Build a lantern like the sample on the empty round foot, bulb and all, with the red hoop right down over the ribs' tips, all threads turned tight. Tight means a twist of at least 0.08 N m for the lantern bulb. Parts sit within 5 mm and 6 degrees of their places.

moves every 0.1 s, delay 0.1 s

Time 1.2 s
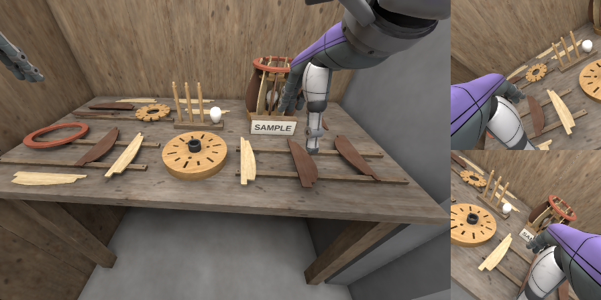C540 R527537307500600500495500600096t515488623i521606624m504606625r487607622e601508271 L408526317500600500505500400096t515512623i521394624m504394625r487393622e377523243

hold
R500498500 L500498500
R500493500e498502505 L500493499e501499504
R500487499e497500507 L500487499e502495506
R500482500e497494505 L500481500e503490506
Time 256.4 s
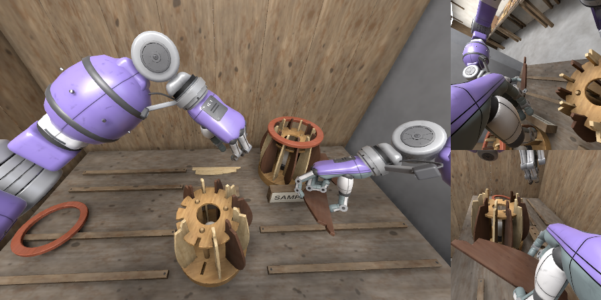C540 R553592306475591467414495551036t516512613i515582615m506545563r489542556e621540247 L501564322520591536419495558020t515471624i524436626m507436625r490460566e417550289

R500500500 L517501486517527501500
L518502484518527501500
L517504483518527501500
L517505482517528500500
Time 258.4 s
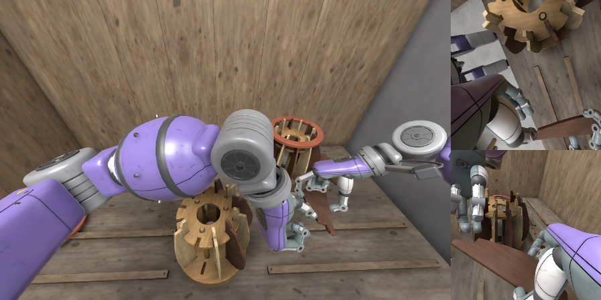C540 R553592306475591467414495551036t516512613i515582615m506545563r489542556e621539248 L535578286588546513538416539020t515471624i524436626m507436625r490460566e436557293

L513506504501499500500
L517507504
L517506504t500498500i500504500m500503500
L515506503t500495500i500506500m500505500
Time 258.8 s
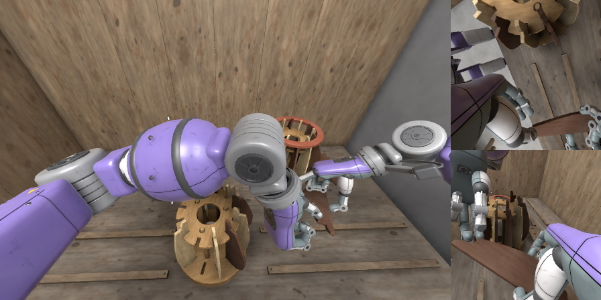C540 R553592306475591467414495551036t516512613i515582615m506545563r489542556e621539248 L540580288588546514538416538020t515471624i524436626m507436625r490460566e440558294

L512505502i500506500
L507503501t500496500i500506500m500505500
Lt500496500i500506500m500505500
L500500501t500496500i500506500m500505500
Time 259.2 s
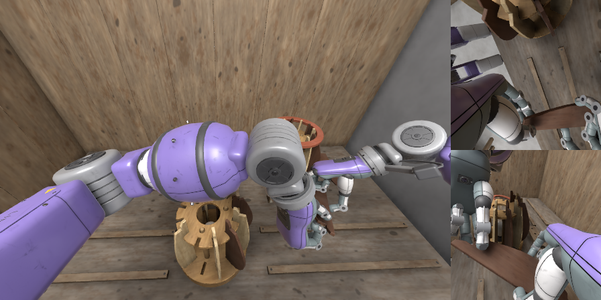C540 R553592306475591467414495551036t516512613i515582615m506545563r489542556e621539248 L545582289588546514538416538009t515466624i524443626m507441625r490460566e445559294

Lt500496500i499505499m500505500
Lt500501500i499502499m500505500
Rt500505500i500494499r500501500 Lt500496498i499504498m500501499
Rt500502500i500498500 Lt501489497i499506498m499502498r500500498
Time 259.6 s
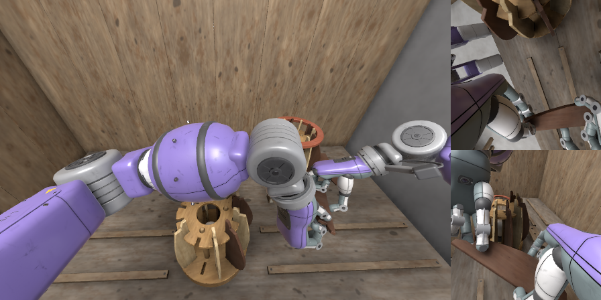C540 R553592306475591467414495551036t515512613i515582615m506545563r489542556e621539248 L545582289588546514538416538004t515465625i524447626m507446626r490460566e445559294

Rt500500501i500500501r500499500 Lt502483495i498508498m499503497r500500497
Rt500499502i500501502r500499500 Li498508497m499505497
Rt500499503i500502504 Li497510497m500506497r500500497
Rt500498505i500502505 Lt501486495r500500497
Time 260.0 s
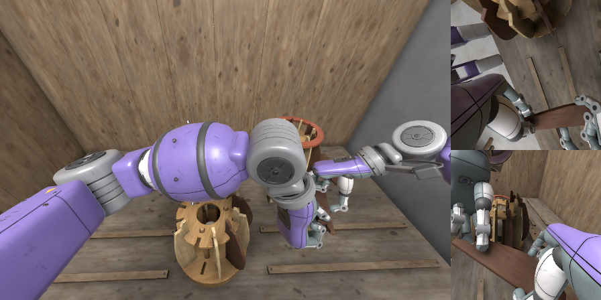C540 R553592306475591467414495551038t515511615i515583616m506545563r489542556e621539248 L545582289588546514538416538001t515463624i524447626m506446625r490460563e445559294

Rt500498506i500503506
Li498510496r500499497
hold
Rt500499501
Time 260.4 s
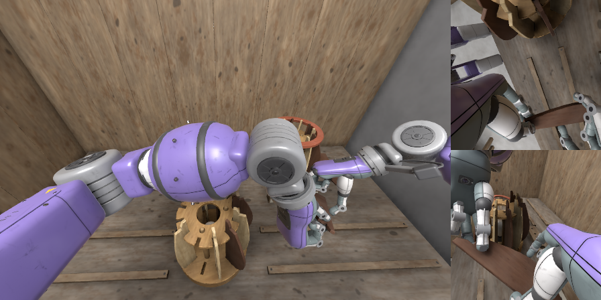C540 R553592306475591467414495551043t515508621i515587622m506545563r489542556e621539248 L545582289588546514538416538001t515463624i524447626m507447624r490460560e445559294

Rm500499503r500499502 Li498508497m499505498r500499498
Ri500501500m500500506r500499505
R501498501t498499499m500500506r501498506
R503491503i500501499m500500506r501499506 Lr500499499
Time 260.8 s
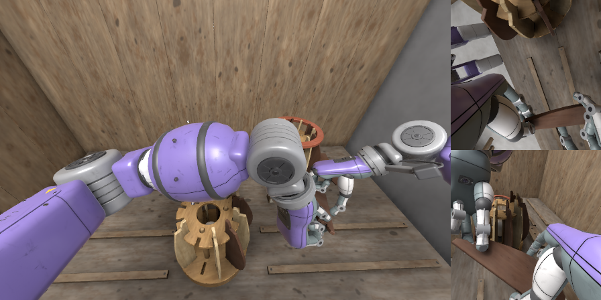C540 R553592306475591467414495551044t515507622i515587623m506544566r489541558e621539248 L545582289588546514538416538001t515463624i525448626m506446625r490458557e445559294

R504484506m500499505r500500505 L498499500
R505482507t500499500m500499504 L490496505498500502500
R504484506r500500502 L479492511496500503500
R502491503 L466488517493500505500
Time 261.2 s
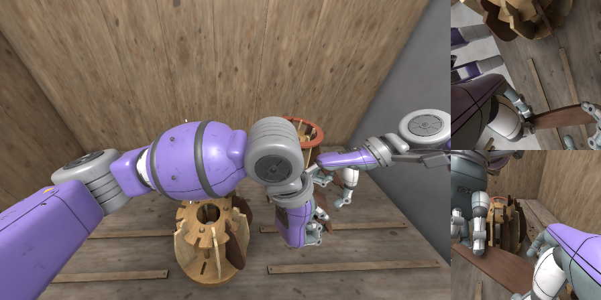C540 R554587307475591467414495551044t513506621i515588622m506544572r490540565e621538248 L545582289587546514538416539001t515463624i525448626m506446625r490457556e444558294

R500497501 L456485521491499506500
L451483523491498506500
R500500500t501500500 L449481523490496506500
L450479522491494504500
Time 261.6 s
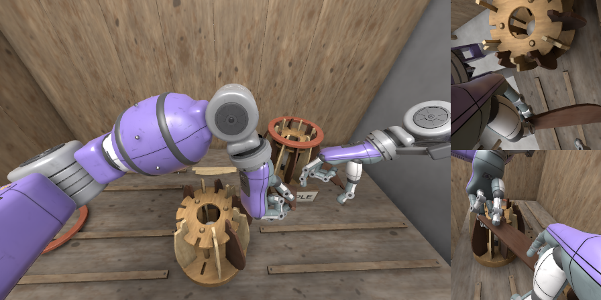C540 R555584309475591467414495551045t514506621i515588622m506543574r490540566e621538248 L526576298583555509544425550001t515463624i525448626m506446625r490457556e431553293

L450479521491492503500
L448479519491490502500
L448477517491488501500e466487486
L449477515491486500500e466487484
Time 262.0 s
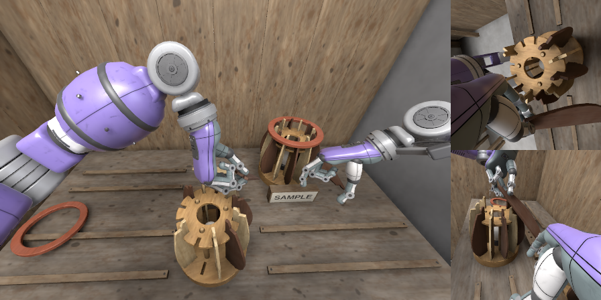C540 R555584309475591467414495551045t515506621i515588622m506543574r490540566e621538248 L503566307579560510541435565001t515463624i525448626m506446625r490457556e417549289

L448478513491485499500e466490480
L446480510490483497500e465494476
L446482506488481495500e465496472
L447489499486480493500e464501466
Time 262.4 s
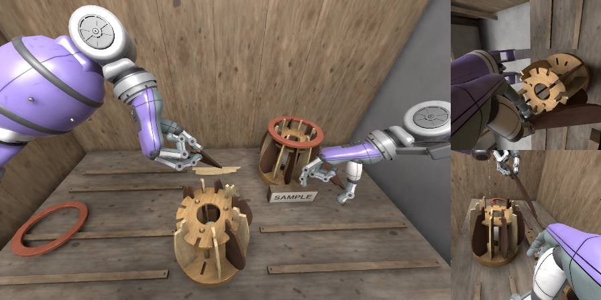C540 R555584309475591467414495551045t515506621i515588622m506543574r490540566e621538248 L480557313577561520522445581001t515463624i525448626m506446625r490457556e402544280

L450495492484480492500e465503462
L455506483481482492500e468506458
L463517475480486492500e472508456
L474530468479491494500e477508458
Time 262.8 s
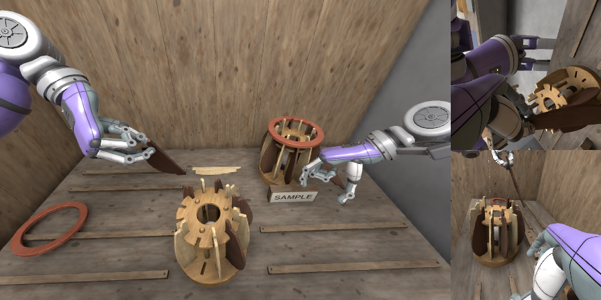C540 R555584308475591467414495551045t515506621i515588622m506543574r490540566e621538248 L458555310576558528491467594001t515463624i525448626m506446625r490457556e386545264

L486539465479497496500e485508467
L495539466481500498500
L502534473485501499500
L512527485490501499500
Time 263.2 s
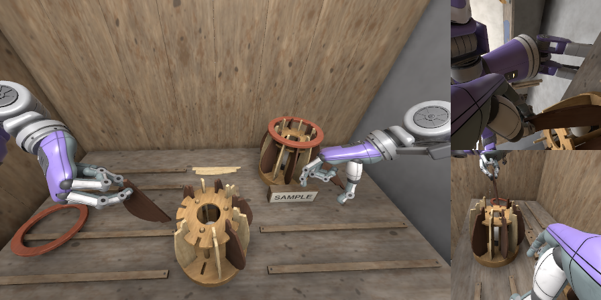C540 R555584309475591467414495551045t515506621i515588622m506543574r490540566e621538249 L450570295578560517481497598001t515463624i525448626m506446625r490457556e379549248

L521518497495501499500
L524512504
L521508505
L512503503
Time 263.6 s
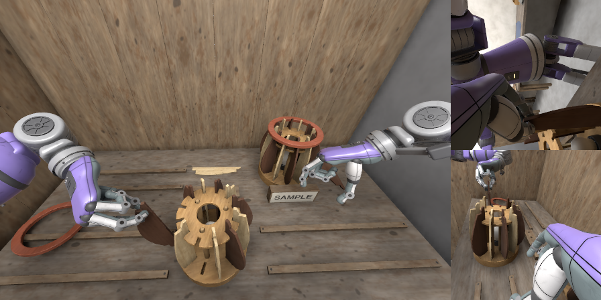C540 R555584309475591467414495551045t515506621i515588622m506543574r490540566e621538249 L456578291579560510482507598001t515463624i525448626m506446625r490457556e381554250

hold
L500500500
Lt503485494i497509496
hold
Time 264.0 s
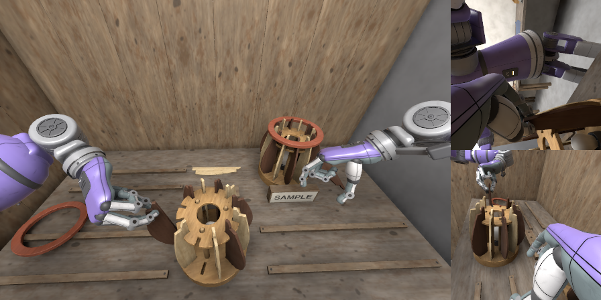C540 R555584309475591467414495551045t515506621i515588622m506543574r490540566e621538249 L461580292579560510482507598001t515463624i525448626m506446625r490457556e382556252

L503502500499497501500
L506504500498494501500
L507504500498494501500
L506504500499495501500
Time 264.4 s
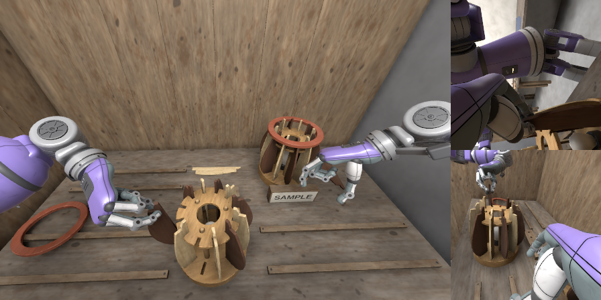C540 R555584309475591467414495551045t515506621i515588622m506543574r490540566e621538248 L462580292579561512480508598001t515463624i524448626m506446625r490457556e382556251

L504505500499497501500
L501506499
L500504500
hold
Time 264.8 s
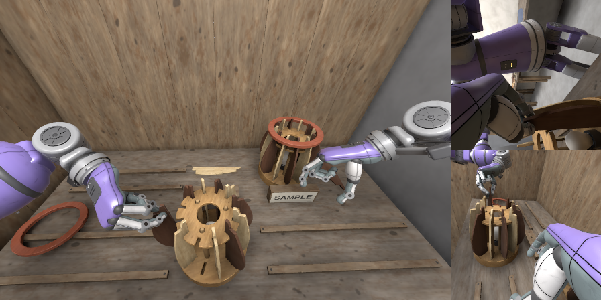C540 R555584309475591467414495551045t515506621i515588622m506543574r490540566e621538249 L464583292577562515474510596001t515463624i524448626m506446625r490457556e382556251

hold
hold
L503500499
L505500498
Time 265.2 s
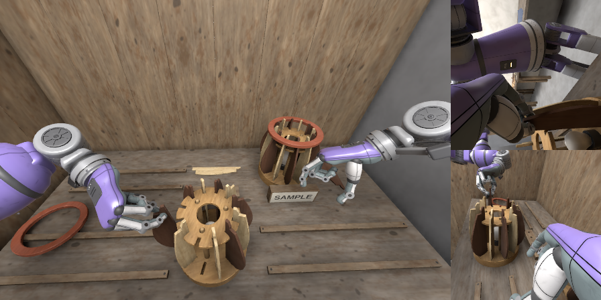C540 R555584309475591467414495551045t515506621i515588622m506543574r490540566e621538249 L464583293577562515474510596001t515463624i524448626m506446625r490457556e382557251

L504500498
hold
L500502500
L500504500
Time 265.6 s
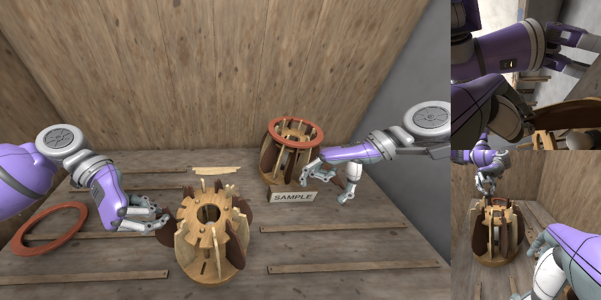C540 R555584309475591467414495551045t515506621i515588622m506543574r490540566e621538249 L465583292577562515474510596001t515463624i524448626m506446625r490457556e382557251

L500505500
L500505500e499498500
hold
hold
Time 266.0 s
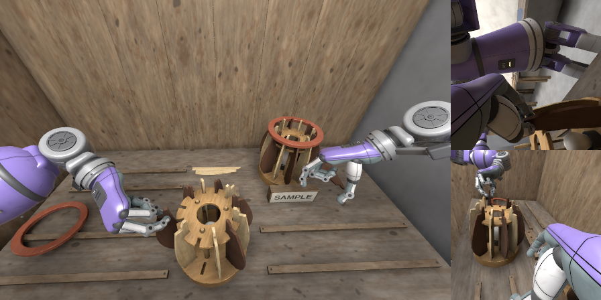C540 R555584309475591467414495551045t515506621i515588622m506543574r490540566e621538248 L465585292577562515474510596001t515463624i524448626m506446625r490457556e382557251

hold
L505501503498500503500
L509502506497500506500
L510503506497500506500
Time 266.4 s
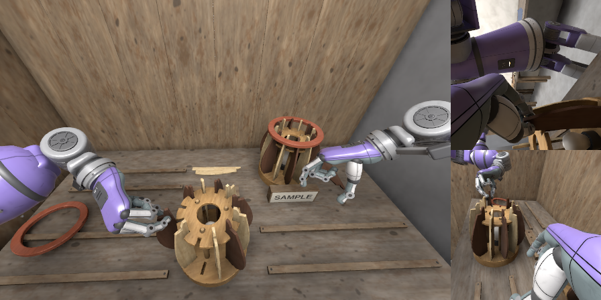C540 R555584309475591467414495551045t515506621i515588622m506543574r490540566e621538249 L466585292576564514473510596001t515463624i524448626m506446625r490457556e383557252

L510503503498500505500
L506504501499500504500
L502505501t502489497i498506498m500504498
Lt501496499i499502499m500501499
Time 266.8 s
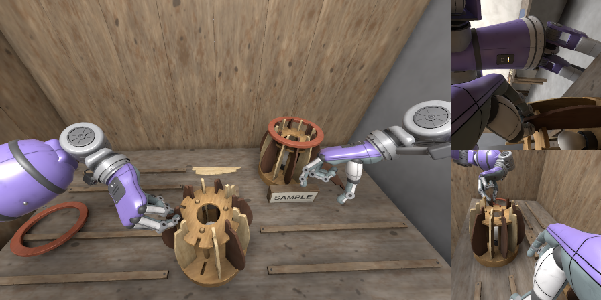C540 R555584309475591467414495551045t515506621i515588622m506543574r490540566e621538248 L469587294571570512473511596001t515463624i524448626m506446625r490457556e386558257

Lt500501500i500499500m500499500
Lt500501500i500499500m500499500
Lt500502500i500498500m500498500
Lt500502500i500498500m500498500
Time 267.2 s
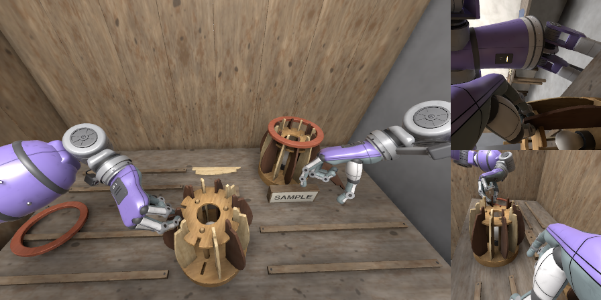C540 R555584309475591467414495551045t515506621i515588622m506543574r490540566e621538248 L470588294570570512473511596005t515465624i524446626m506445625r490457556e386559257

Lt500505500i500493500m500494500r500501501
Li500492500r500501505
Lt501501500m500496500r500502506
Lm500498500r500502506
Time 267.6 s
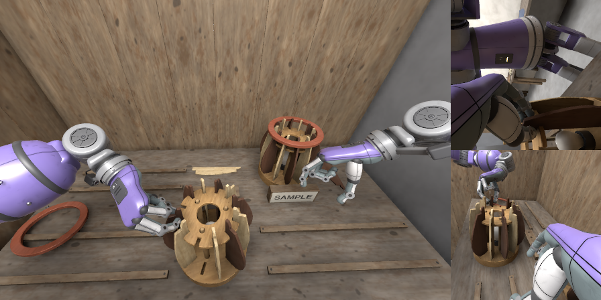C540 R555584309475591467414495551045t515506621i515588622m506543574r490540566e621538248 L470588294570570512473511596016t514470624i524439626m506439625r490458559e386559257

Lr500501505
hold
Lr500500502
L500499500
L498497499
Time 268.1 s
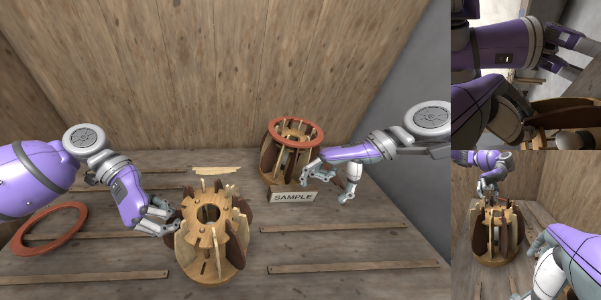C540 R555584309475591467414495551045t515506621i515588622m506543574r490540566e621538248 L470588294570570512473511596016t515468624i524437626m506438625r490460565e386559257

L494489498
L489481496
L485476494499499500500
L484474492498497500500
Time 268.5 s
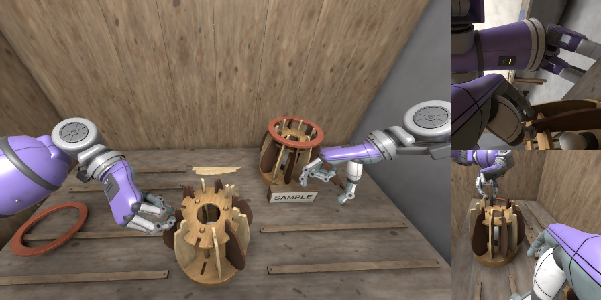C540 R555584308475591467414495551045t515506621i515588622m506543574r490540566e621538248 L467583293570570512472511596016t515468624i524437626m506438625r490460566e384556256

L486478490498495500500
L489483490497494500500
L494491493
hold
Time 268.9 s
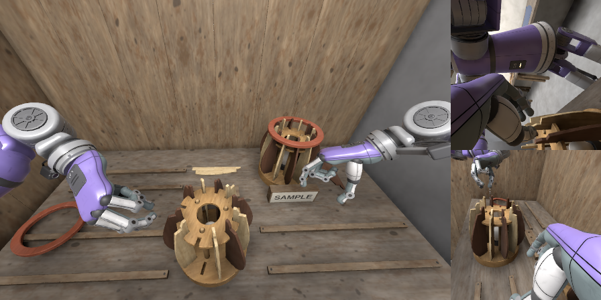C540 R555584309475591467414495551045t515506621i515588622m506543574r490540566e621538248 L461574289569571515466514593016t515468624i524437626m506438625r490460566e379551249

L500500500
hold
hold
B499498504
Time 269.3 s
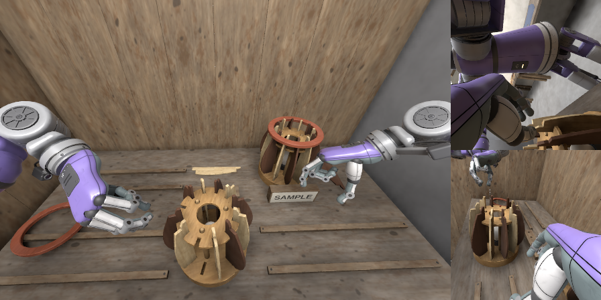C540 R555584308475591467414495551045t515506621i515588622m506543574r490540566e621538248 L460573288569571515465515593016t515468624i524437626m506438625r490460566e379550248

B498493511
B497488519
B496484526
B494480533
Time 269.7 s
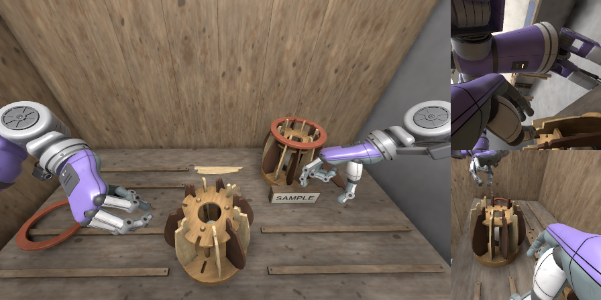C540 R555584308475591467414495551045t515506621i515588622m506543574r490540566e621538248 L460573289569571515466515593016t515468624i524437626m506438625r490460566e379550248

B493476539
B493473544
B492470549
B492468554
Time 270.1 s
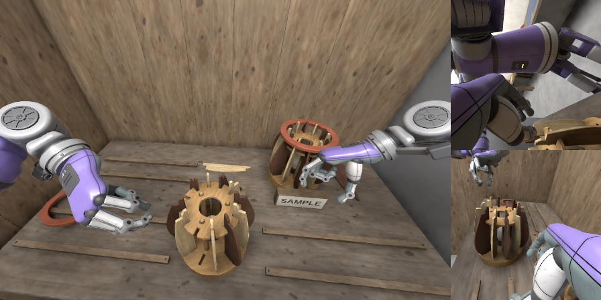C540 R555584309475591467414495551045t515506621i515588622m506543574r490540566e621538249 L460573289569571515465515593016t515468624i524437626m506438625r490460566e379550248

B491465558
B491463559
B491462561
B491463561
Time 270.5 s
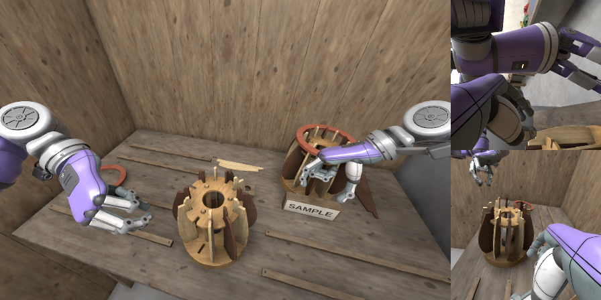C540 R555584309475591467414495551045t515506621i515588622m506543574r490540566e621538249 L460573289569571515465515593016t515468624i524437626m506438625r490460566e379550248

B491463561
B491463561
B491466556
B492468552
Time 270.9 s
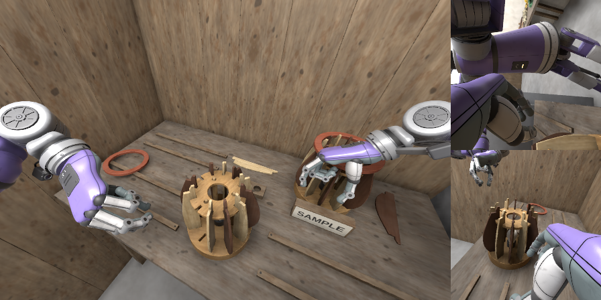C540 R555584309475591467414495551045t515506621i515588622m506543574r490540566e622538251 L460573289569571515465515593016t515468624i524437626m506438625r490460566e380550245

B493471548
B493473545
B494477538
B495480532
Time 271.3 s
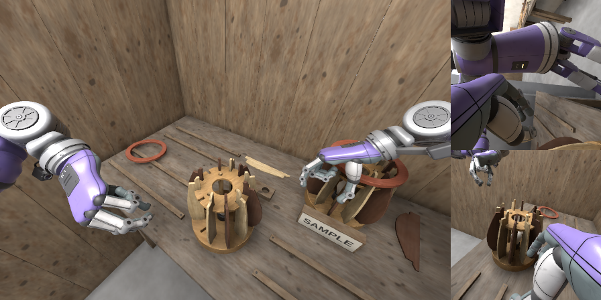C540 R555584309475591467414495551045t515506621i515588622m506543574r490540566e621538248 L460573288569571515465515593016t515468624i524437626m506438625r490460566e379550248

B496485525
B496490518
B498494510
hold
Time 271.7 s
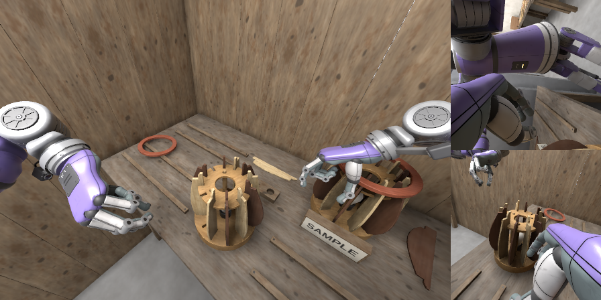C540 R555584308475591467414495551045t515506621i515588622m506543574r490540566e620538248 L460573288569571515465515593016t515468624i524437626m506438625r490460566e379550248

hold
hold
hold
hold
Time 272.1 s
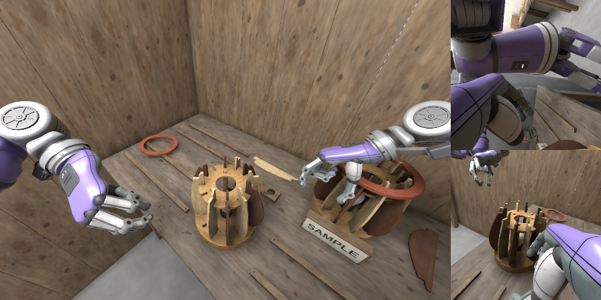C540 R555584308475591467414495551045t515506621i515588622m506543574r490540566e621538248 L460573288569571515465515593016t515468624i524437626m506438625r490460566e379550248

hold
hold
R498504509500506498500t500501499i500499498
R497508518501513496500t500505493i500493489
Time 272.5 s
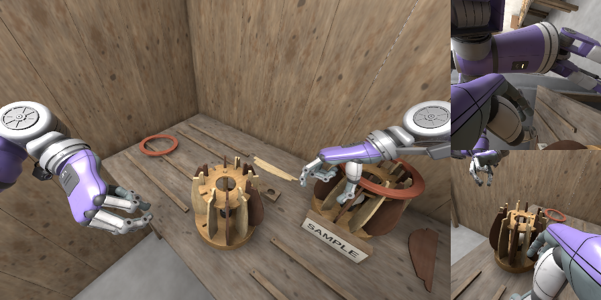C540 R555584308475591467414495551045t515506621i515588622m506543574r490540566e621538248 L460573289569571515465515593016t515468624i524437626m506438625r490460566e379550248

R495514529501520493500t500505491i500495492
R493517535501524491500t500504492i500496493
R493521540501528490500t501504493i501497494
R494522541502529490500t501503497i500499499
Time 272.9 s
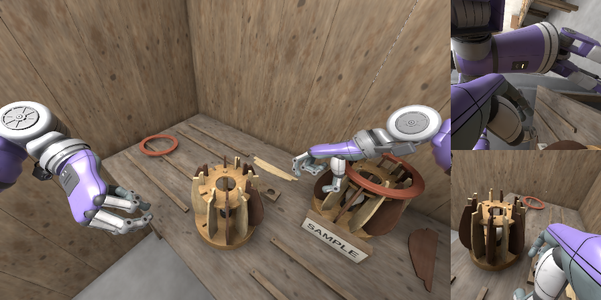C540 R553589318476593473428501569037t515511614i515582613m506543574r490540566e619539253 L460573289569571515465515593016t515468624i524437626m506438625r490460566e379550248

R495523542502530489500t500504500i500497500m500500499r500500499
R495524542502531489500t500504500i500496500m500500498r500501498
R495525543503531490500t500503500i501497499m500500499e479506533
R496526543503531490500t500499499i500501499m500500501r500500501
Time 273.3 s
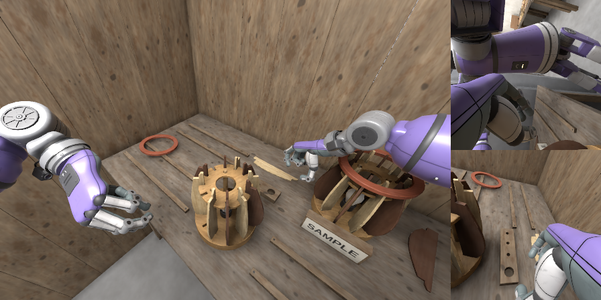C540 R551600338482597485470509595030t515516611i516577611m506543573r490540565e613542264 L460573289569571515465515593016t515468624i524437626m506438625r490460566e379550248

R497526541502530491500t500497499i500504500
R498528541502531491500i499504501
R499528541502531491500t500498500m500500501
R499528541503531492500
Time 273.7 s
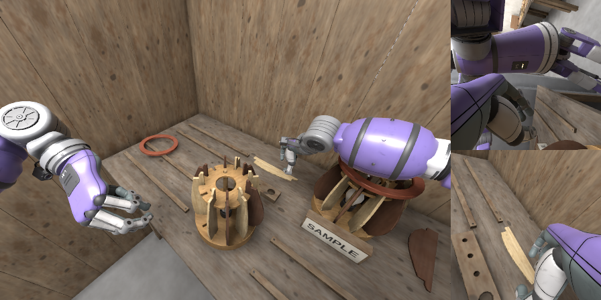C540 R550612357490599493516508598032t515514609i516580610m506543574r490540566e600547280 L460573289569571515465515593016t515468624i524437626m506438625r490460566e379550248

R499526538503530493500e448515531
R499523533502527495500e447512526
R500517526502521496500
R501512517501514497500
